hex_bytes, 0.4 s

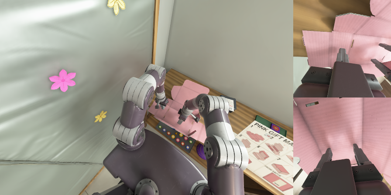R 281 842 348, 0 100 -1, 54 1 84, 70. L 142 832 450, 24 97 -10, 79 -26 -55, 0. Base. Head 39 56. Camera 1629, 0 83 55, 100 0 0

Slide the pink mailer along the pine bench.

80280084E80080080042676B7BC8979E07A47A4FEF800800800800800
